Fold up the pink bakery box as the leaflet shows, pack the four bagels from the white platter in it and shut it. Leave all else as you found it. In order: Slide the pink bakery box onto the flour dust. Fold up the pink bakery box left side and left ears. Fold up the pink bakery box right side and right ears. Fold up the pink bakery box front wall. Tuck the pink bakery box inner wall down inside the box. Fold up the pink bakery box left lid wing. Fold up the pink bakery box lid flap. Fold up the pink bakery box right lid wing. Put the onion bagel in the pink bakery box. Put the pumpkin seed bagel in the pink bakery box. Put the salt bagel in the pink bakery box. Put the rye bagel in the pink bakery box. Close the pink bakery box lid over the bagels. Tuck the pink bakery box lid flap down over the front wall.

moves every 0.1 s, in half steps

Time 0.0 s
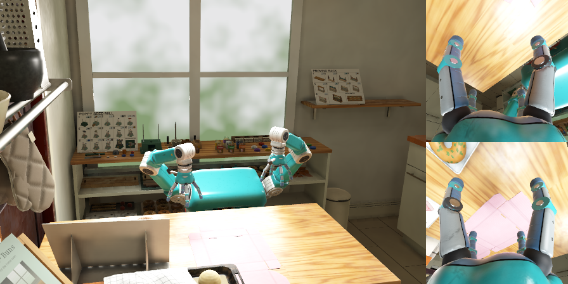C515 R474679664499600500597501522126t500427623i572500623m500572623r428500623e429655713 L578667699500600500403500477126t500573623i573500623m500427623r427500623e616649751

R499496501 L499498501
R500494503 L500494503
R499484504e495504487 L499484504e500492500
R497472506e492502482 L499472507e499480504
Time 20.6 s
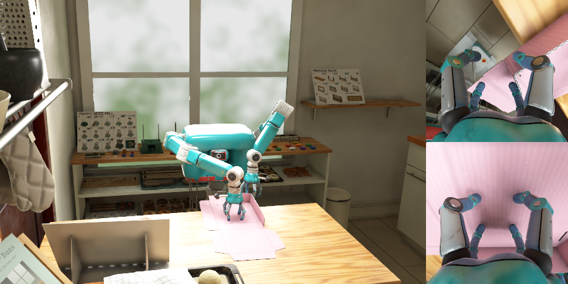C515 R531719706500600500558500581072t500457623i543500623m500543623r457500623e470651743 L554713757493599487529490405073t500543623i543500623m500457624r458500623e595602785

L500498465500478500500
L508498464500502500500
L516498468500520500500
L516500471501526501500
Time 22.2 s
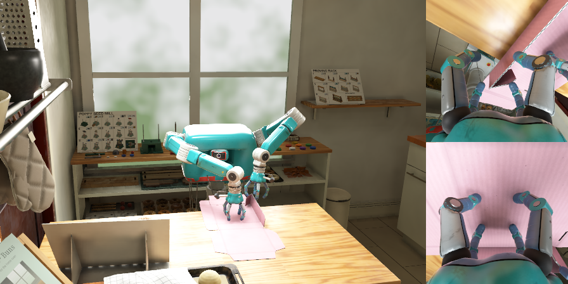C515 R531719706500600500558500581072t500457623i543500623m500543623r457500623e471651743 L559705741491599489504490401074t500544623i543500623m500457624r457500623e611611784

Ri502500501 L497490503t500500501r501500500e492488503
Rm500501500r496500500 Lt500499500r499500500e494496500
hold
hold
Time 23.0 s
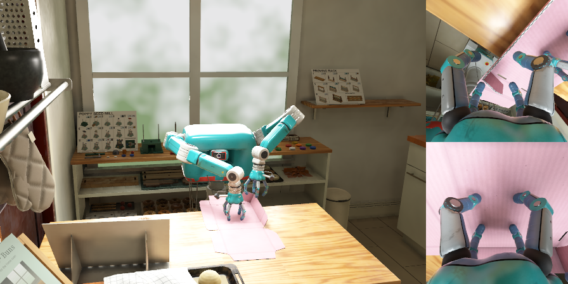C515 R531719706500600500558500581073t500457623i543500623m500544623r457500623e471651743 L559704742491599489507490401073t500543623i543500623m500457624r457500623e610609785

L545498406491542495500
Rr496500501 L556500386487550494500
L554498387487550494500
Rt500499500 L551498387488552492500
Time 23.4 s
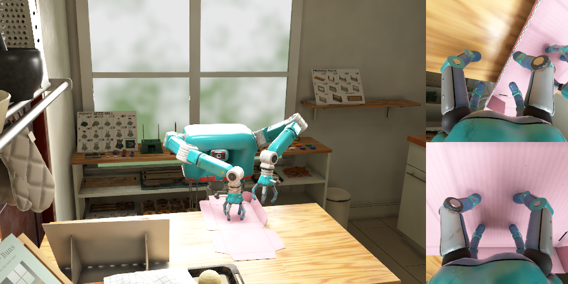C515 R531719706500600500558500581073t500457623i543500623m500544623r457500623e470651743 L569704719491598484474482405073t500543623i543500623m500457624r457500623e614621780

L552502390488550492500
Rm500500501 L545522403487544494500
L533542422490534496500
L511548453494520497500
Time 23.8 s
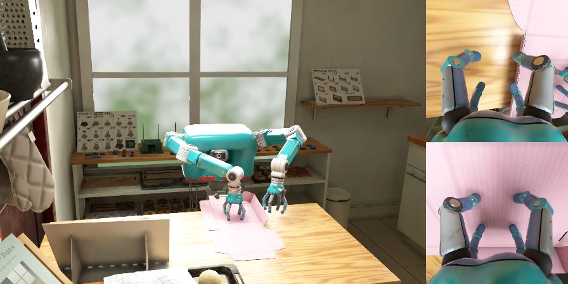C515 R531719706500600500558500581074t500457623i543500623m500544623r457500623e470651742 L578708698489597480445478420073t500543623i543500623m500457624r457500623e612635772

L489542479497510497500e476528481
L472522486498518496500
Rm500499500 L464506483500532494500
L465498479501556490500
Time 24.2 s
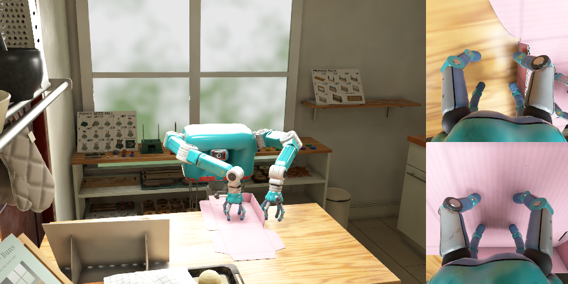C515 R531719706500600500558500581074t500456623i543500623m500544623r457500623e470651743 L573714694489598481432479430073t500543623i543500623m500457624r457500623e606641768

L469494477502574486500
L471492482502582483500
L470492489502582483500
L472494498502576486500
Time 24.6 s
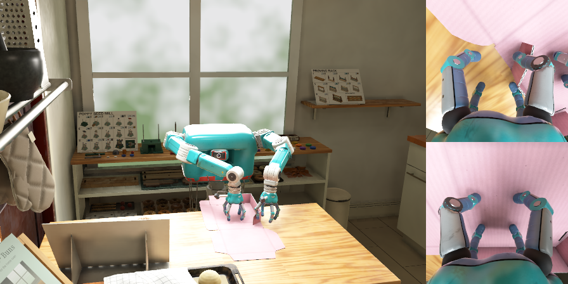C515 R531719706500600500558500581074t500456623i543500623m500544623r457500623e470650743 L567713690491599488403489479072t500543623i543500623m500457624r457500623e594647764

Ri502500502 L475496507502566489500t500501500
L481496521502544491500
Rr495500501 L486496530500520494500
L496498534499496499500
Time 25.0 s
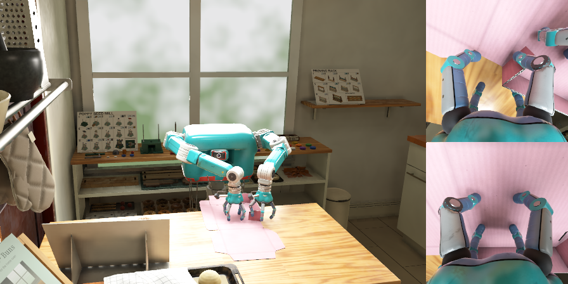C515 R531719706500600500558500581074t500456623i543500623m500544623r457500623e471650743 L563712694495600492401496513073t500543623i543500623m500457624r457500623e594646764

L503500532499480504500
L506502532500474506500
Rm500498500 L507502534500470506500e535472515
L510502539498458509500
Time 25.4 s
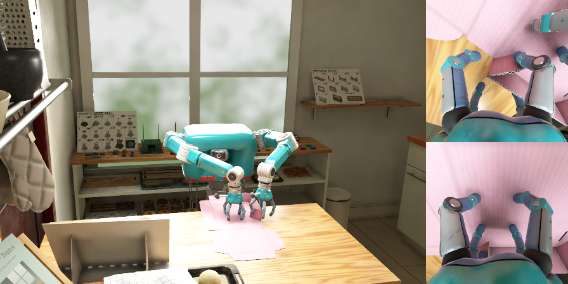C515 R531719706499600500558500581073t500456623i543500623m500544623r457500623e471650743 L564713702493599490400493495073t500543623i543500623m500457624r457500623e602640767

L514502548498444511500
L518502549498432514500
L517502540498430514500
Rm500499500 L510502525500456508500
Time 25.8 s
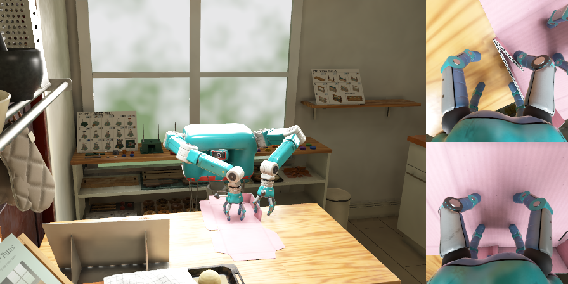C515 R531719706499600500558500581073t500456623i543500623m500543623r457500623e471650743 L567714711490598484414483451074t500545623i543500623m500457624r458500623e613633773

Ri502500501 L502498507500488503500
L494482489501522496500t500497500r498500500
L488466475502544491500r497500500
L486454471502546491500t500497500
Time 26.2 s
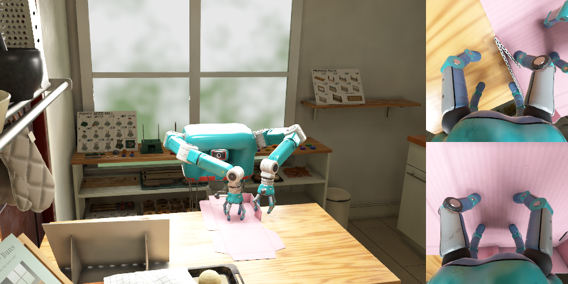C515 R531719706500600500558500581073t500456623i543500623m500543623r457500623e471650743 L566710710490598486409485460074t500544623i543500623m500457624r457500623e611633773

L490452475501538493500
L495468485501520496500
Rr494500500 L498488496501506499500t500501500
Lt500501500
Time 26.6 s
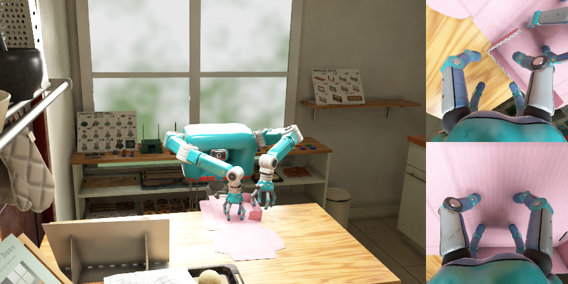C515 R531719706500600500558500581073t500456623i543500623m500543623r457500623e471650743 L565704706491599488403489477072t500542623i543500623m500457624r456500623e608632771

hold
hold
Rm500500501r495500501
Rm500500501 L501498499
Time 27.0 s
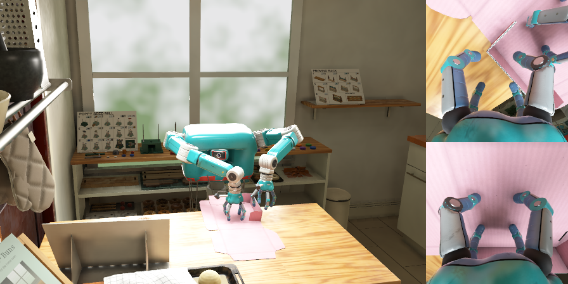C515 R531719706500600500558500581073t500456623i543500623m500543623r456500623e471650743 L565704707491599488403489477073t500543623i543500623m500457624r456500623e608632771

Rm500500501r496500501
Rm500501500 L501500499r501500500
Rm500501500
hold
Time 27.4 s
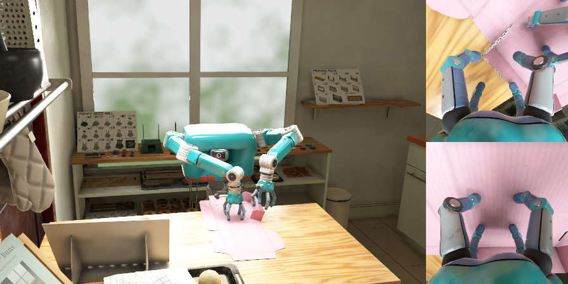C515 R531719706500600500558500581073t500456623i543500623m500543623r456500623e471650743 L565704706491599488403489477073t500543623i543500623m500457624r456500623e608632771

Rr497500501
hold
R499492504
R497446506501502499500
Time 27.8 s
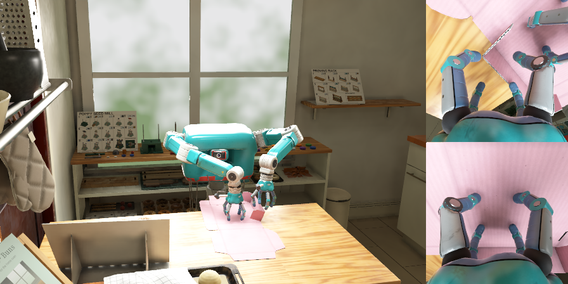C515 R531719706500600500558500581073t500456623i544500624m500543623r455500624e470650743 L565704706491599488403489477073t500543623i543500623m500457624r457500623e608633771

R481410515505510488500i500500501r499500500 L483494501503486500500
R449412532513524474500i498500499r503500499 L451486507507460498500e448484485
R417442546521536462500e333466481 L425486505513440495500
R403468555528542455500e310488498 L421488504513436495500
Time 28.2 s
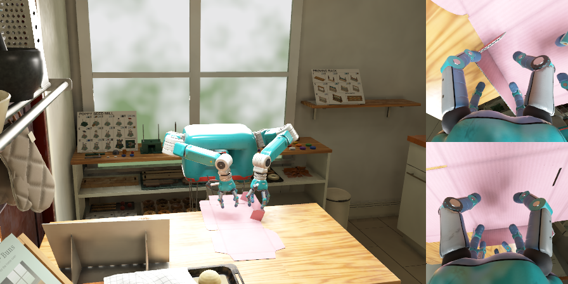C515 R522704712517598508569482570074t500456623i543500624m500544623r455500623e447641739 L556703707495600492413492452073t500543623i543500623m500457624r457500623e598630769

R401478561530544452500e307506519 L425498505513438495500
R398480564532546450500r501500500e309518543 L424514504511440497500
R398484564532546450500 L432544500508456497500
R398488564533546452500 L452574497504480498500
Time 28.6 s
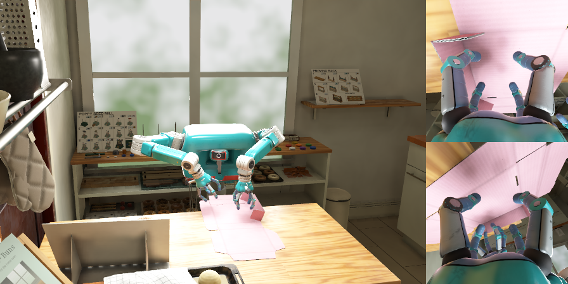C515 R504700724551585516575448541074t500456623i543500623m500544623r456500623e407643748 L542705707500600499437499422073t500543623i543500623m500457624r457500623e581635765

R415514555526538459500 L472580498500494500500
R441556541518526471500 L489564501
R471562523511514485500 L500536500
R489534509505506494500
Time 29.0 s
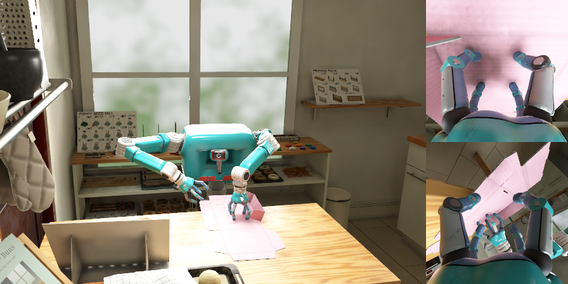C515 R489706735574566513564424512074t500456623i543500623m500544623r457500623e387652762 L536719707500600500442500419073t500543623i543500623m500457623r457500623e576643763

L501516501
hold
hold
hold
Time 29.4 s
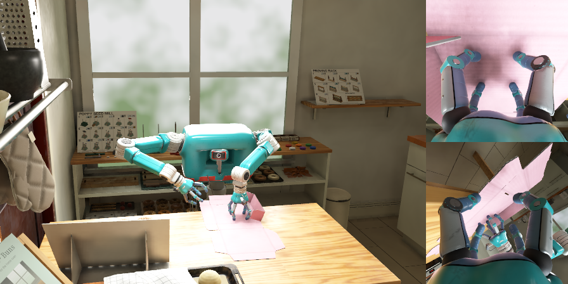C515 R488708735576564512563423510074t500456623i543500623m500544623r457500623e387652762 L536719707500600500442500419073t500543623i543500623m500457623r457500623e576643763

R501500499
Li500500501
R501500499
hold
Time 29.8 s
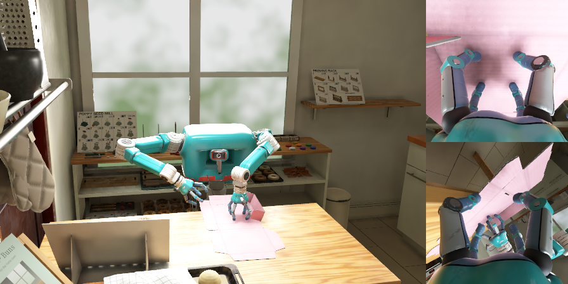C515 R489708735576564512564423510074t500456623i543500623m500544623r457500623e387653762 L536719707500600500442500419073t500543623i543500623m500457623r457500623e576643763

Lr501500501
hold
R501504499
R507532501e509508490
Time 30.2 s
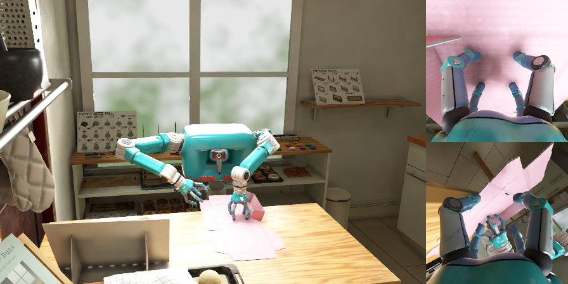C515 R489709735576564512564423510074t500456623i543500623m500544623r457500623e387653762 L536719707500600500442500419073t500543623i543500623m500457623r457500623e576643763

R517556505500502500500 L501518501
R536542508 Li501500501
R549512509
R536488505
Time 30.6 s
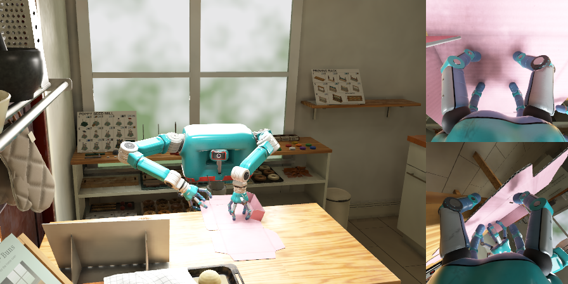C515 R496717737576564512564423510074t500456623i543500623m500544623r457500623e392656757 L536719707500600500442500419073t500543623i543500623m500457623r457500623e576643763

R511472499
R507460495t500501500 Lr501500502
R515454492t500503500
R522454490
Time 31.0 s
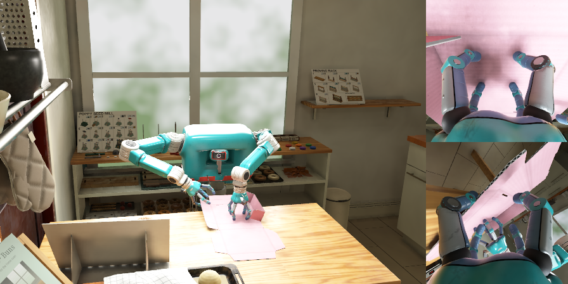C515 R498710737575565512564424509079t500451623i543500623m500544623r457500623e394653756 L536719707500600500442500419073t500543623i543500623m500457623r457500623e576643763

R531458490499500501500t500507500e523470483
R543468491497500506500t500509500 Lr501500501
R552474491496500510500t500511499 Li501500500
R556484492498500511500t500513499
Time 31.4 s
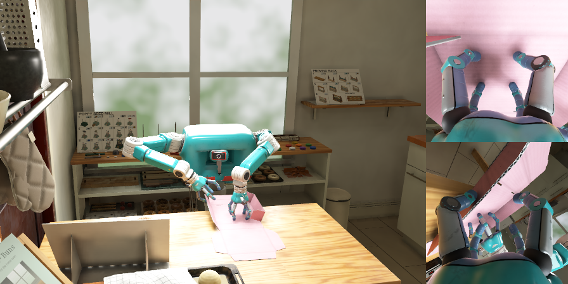C515 R505704735572568511568427510080t500450623i543500623m500544623r457500623e401647751 L537719707500600500442500419073t500543623i543500623m500457623r457500623e577643763

R556494495496500510500t500514499
R554504495496500510500t500513499
R548512498498500509500t500512499 Lr500500501
R538516500499500507500t500511499
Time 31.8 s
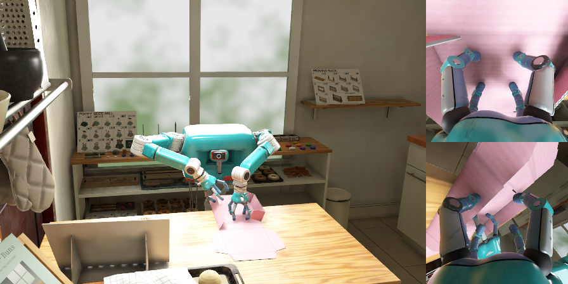C515 R515705734566575510574433511073t500457623i543500623m500544623r457500623e413643745 L537719707499600500442500419073t500543623i543500623m500457623r457500623e577644763

R528518502497500506500 Lm500499501
R517514502t500506500
R513506501t500504500
R508496500501498496500t500503501e497500500
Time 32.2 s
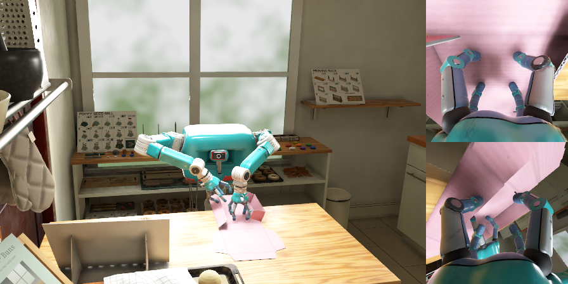C515 R518707735563578509577437511069t500461622i543500623m500544623r457500623e417642744 L537719707500600500442500419073t500543623i544500623m500457623r457500623e577644763

R500480500502500491500t500502501e487500505
R476450503504504490500t500502501e461488519
R449432505505510494500t500500501e436474534 Li500500501
R435454512510526512500t500499500e452448538
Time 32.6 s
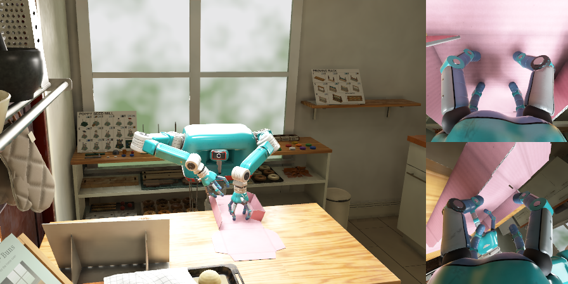C515 R513698735566575509574433507068t500462624i543500623m500544623r457500623e410638748 L537719707500600500442500419073t500543623i544500623m500457623r457500623e576643763

R436492517514540532500t500496500 Lr499500501
R437512518518548543500t500495499 Lr499500500
R436518517519550544500
R437518516519552544500t500498500 Li499500500
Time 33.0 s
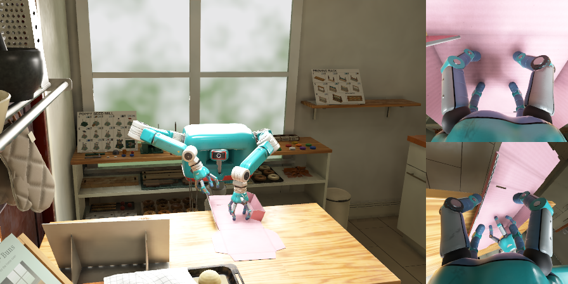C515 R498699739544590500587457473073t500457623i543500623m500544623r457500623e408625753 L537719707500600500442500419073t500543623i544500623m500457623r457500623e576643763

R441522517519550544500e527460506
R451540515516542539500
R465556512511532532500 Lr499500501
R486556506508518518500
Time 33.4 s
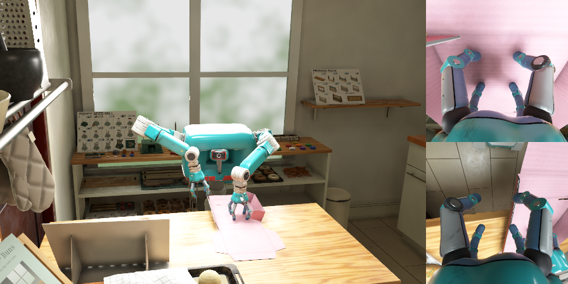C515 R486707742516599501581487443073t500457623i543500623m500544623r457500623e414620753 L537719707500600500442500419073t500543623i544500623m500457623r457500623e576643763

R510544504503510506500
R529524510500518500500 Lr498500501
R540508518500532500500
R539500522500556500500e551478495
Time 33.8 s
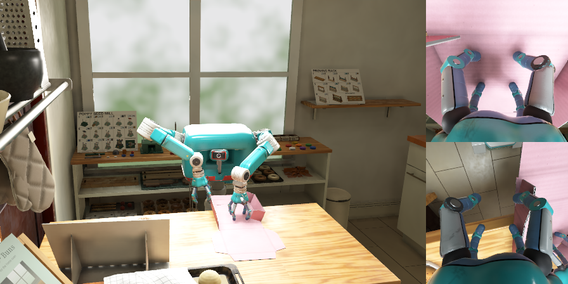C515 R491714745514599500572490431073t500457623i543500623m500543623r457500623e422621749 L537719707500600500442500419073t500543623i544500623m500457623r457500623e576643763

R531498523501576499500e550470502
R529496518501584499500e551472503
R530498511501584499500e551480500
R530498503501578499500i502500500e551486500
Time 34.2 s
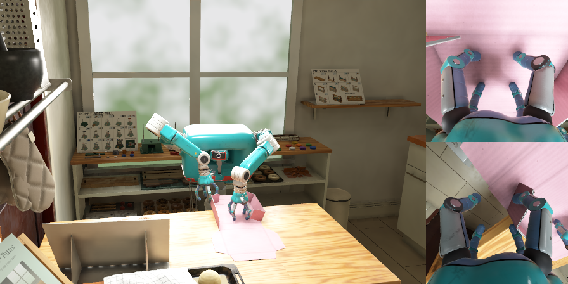C515 R496714748512599493529490405073t500457623i542500623m500543623r457500623e434616749 L537719707500600500442500419073t500543623i544500623m500457623r457500623e576644763

R527498492501568499500 Lm500499500
R520498478501544499500
R513498465500520500500 Li498500500
R503498464500496500500
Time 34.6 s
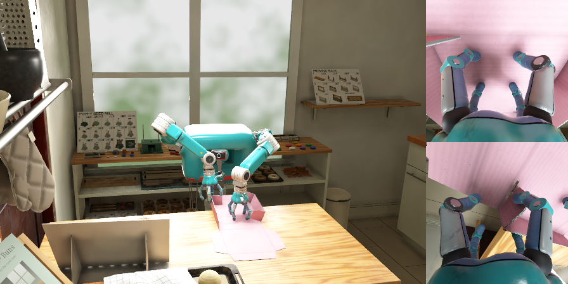C515 R501714744508599489487490401073t500457623i543500623m500543623r457500623e440616748 L537719707500600500442500419073t500543623i544500623m500457623r457500623e576643763

R497498465500480500500i502500500 Lm500499501
R496498466500474500500 Lr498500502
R494500465500470500500m500499500
R490500458500458500500
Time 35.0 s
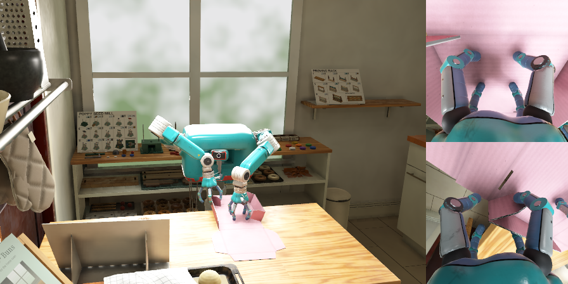C515 R501714737510599491505491401072t500457623i544500623m500543623r457500623e435619747 L537719707500600500442500419073t500543623i544500623m500457623r457500623e576643763

R485498451499444501500
R482498454499436501500m500501500e470524494 Lr497500501
R483498460500438500500i499500501
R490498475500460500500 Li498500501
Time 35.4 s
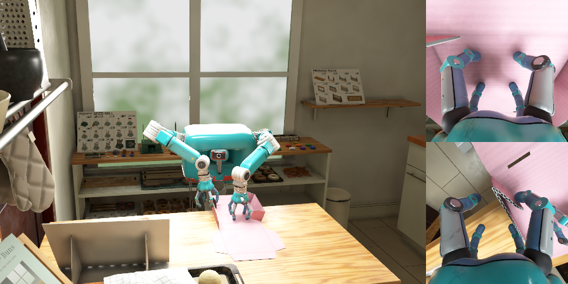C515 R498714729513599495542490410071t500457623i546500623m500541623r457500623e429625745 L537719707499600500442500419073t500543623i544500623m500457623r457500623e576644763

R498496493500488500500i497500500m500503500
R506484511500518500500i496500500
R512470522500538500500
R513458528500542500500i496500500
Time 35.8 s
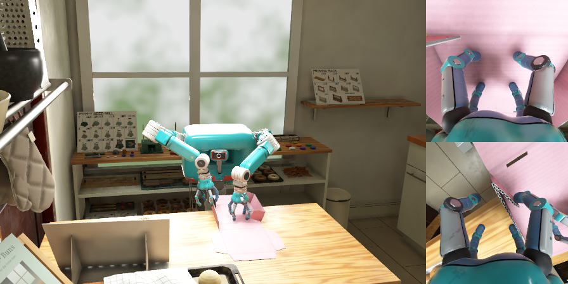C515 R498711729513599495539490408073t500457623i544500624m500543623r457500623e429623746 L537719707500600500442500419073t500543623i543500623m500457623r457500623e576643763

R510454525500534500500
R505470515500520500500i498500499
R502490504i501500500 Lr496500501
Rm500499500 Li497500500
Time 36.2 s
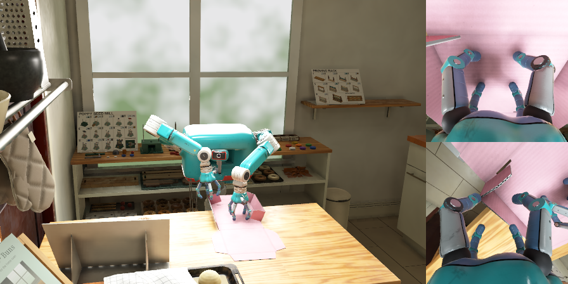C515 R499704732512599493523490403074t500457623i541500623m500544623r457500623e430618749 L537719707500600500442500419073t500543623i543500623m500457623r457500623e576643763

Ri502500500
hold
hold
R495498446494478500500e497512494 Lm500499501
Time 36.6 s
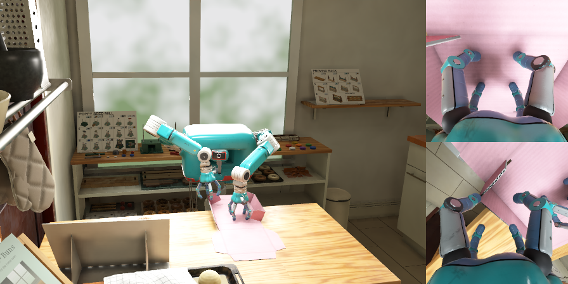C515 R499705732512599493523490403073t500457623i543500623m500543623r457500623e430618749 L537719707500600500442500419073t500543623i543500623m500457623r457500623e576643763

R488498394489458503500e495526487
R484498375486452503500
R486498376486450503500
R486498376486450503500
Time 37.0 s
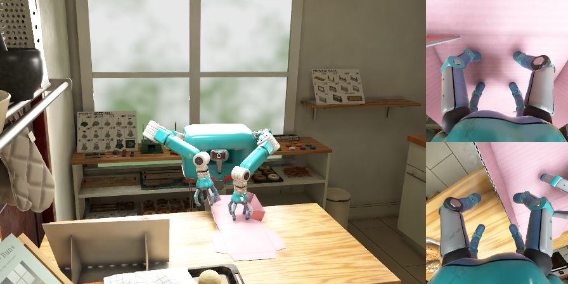C515 R497704707513598488554483418073t500457623i543500623m500543623r457500623e429626745 L537719707500600500442500419073t500543623i543500623m500457623r457500623e576643763

R486504379486450503500
R489522396487456502500e527552479
R495542417489466501500
R505548453492480500500
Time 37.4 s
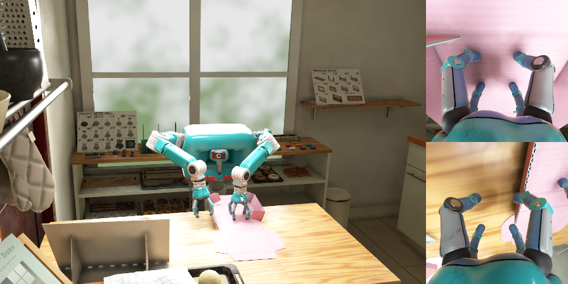C515 R495709685517597485577478441073t500457623i543500623m500543623r457500623e434638740 L537719707500600500442500419073t500543623i543500623m500457623r457500623e576643763

R515544484496490502500
R531524496497484503500
R542504495497468506500
R541496491498444511500
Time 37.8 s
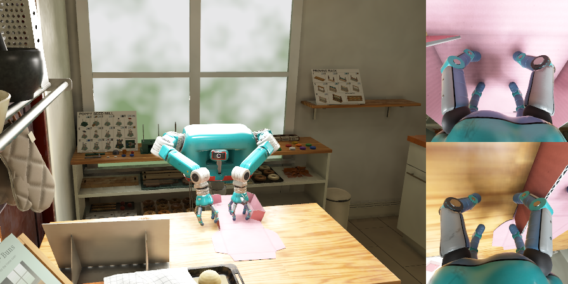C515 R500715682517597485586478454073t500457623i543500623m500543623r457500623e441644739 L537719707500600500442500419073t500543623i543500623m500457623r457500623e576643763

R536496490498426514500 Lr495500501
R532496494498418517500e562520503
R530494500496418516500e560514503
R529494507496424516500e550508508
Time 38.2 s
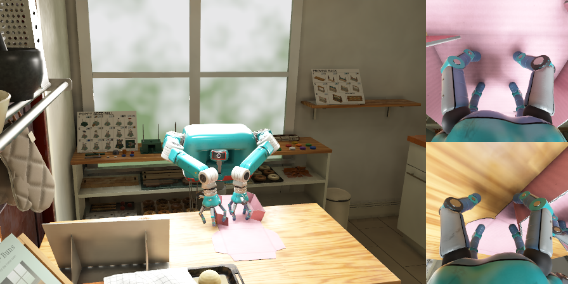C515 R507714681513599491599487502072t500457623i543500623m500543623r457500623e453649739 L537719707500600500442500419073t500543623i543500623m500457623r457500623e576643763

R522496515496434513500
R514494526498456509500
R502496534499480504500
R492496533499504499500m500501500
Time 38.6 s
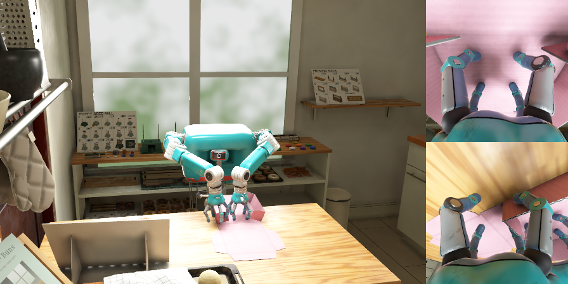C515 R510713686508600494590496542072t500457623i543500623m500543623r457500623e455647739 L537719707500600500442500419073t500543623i543500623m500457623r457500623e576643763

R487500529501520496500
R486500528501526496500
R484500529501530496500
R479500535502542491500e453472504
